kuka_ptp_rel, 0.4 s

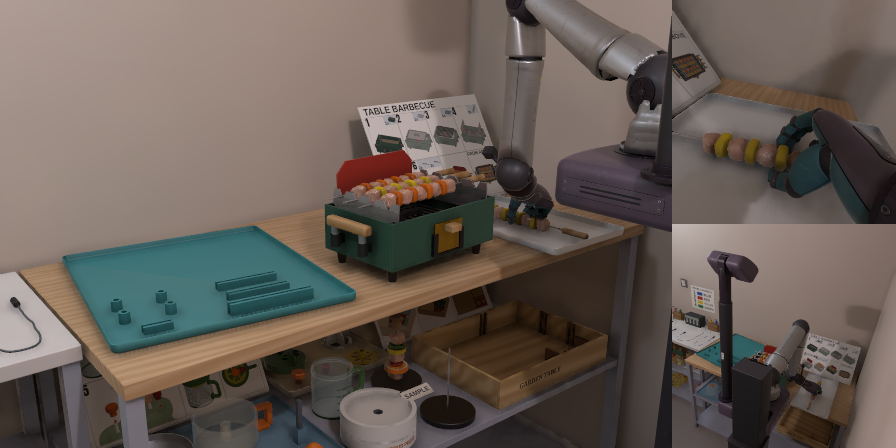R joints 6 65 2 113 63 -56 35, 493 -176 26, 50 -21 -84, -11 -98 18, 37, tips 15 21 124, 24 72 125, 6 73 125, -10 40 66, -21 39 60. Torso joints 760. Base. Camera -625 1162 520, 78 -56 -29, -58 -81 -1

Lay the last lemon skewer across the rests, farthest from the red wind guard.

PTP_REL {A1 -0.11, A2 0.11, A3 -0.02, A4 0.00, A5 -0.13, A6 -0.32, A7 0.36}
GRIP(25.7)
SET_thumb({thumb_x 0.2, thumb_y 7.8, thumb_z -1.4})
SET_index({index_x -0.9, index_y -4.4, index_z -0.3})
SET_middle({middle_x 0.0, middle_y -6.5, middle_z -1.0})
